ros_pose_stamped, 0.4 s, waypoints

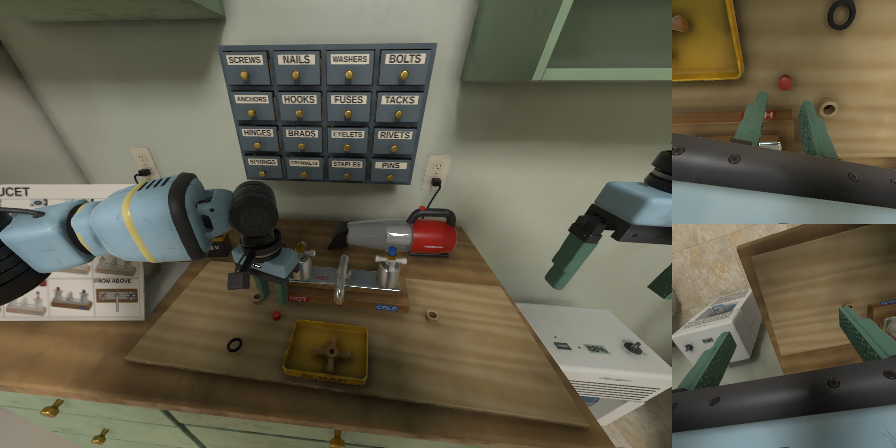R 425 -302 244, -1 0 -100, 0 100 0, 110. L 484 178 77, 1 1 -100, 26 97 1, 34. Base. Head 7 32. Camera 189 11 453, 84 11 -54, 12 -99 0
right_pose: {position: {x: 0.4246, y: -0.3016, z: 0.2444}, orientation: {x: 0.002, y: -1.000, z: 0.000, w: 0.003}}
right_gripper: {position: 0.1100}
left_pose: {position: {x: 0.4837, y: 0.1782, z: 0.0768}, orientation: {x: 0.130, y: 0.992, z: 0.003, w: 0.004}}
left_gripper: {position: 0.0340}
base: {forward: 0.0000, left: 0.0000, turn_left: 0.000}
head: {pan: 0.125, tilt: 0.567}

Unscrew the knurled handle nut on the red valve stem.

right_pose: {position: {x: 0.4246, y: -0.3016, z: 0.2443}, orientation: {x: 0.002, y: -1.000, z: 0.000, w: 0.003}}
left_pose: {position: {x: 0.5235, y: 0.1613, z: 0.1531}, orientation: {x: 0.339, y: 0.941, z: 0.004, w: 0.001}}
base: {forward: 0.0000, left: -0.0002, turn_left: 0.000}
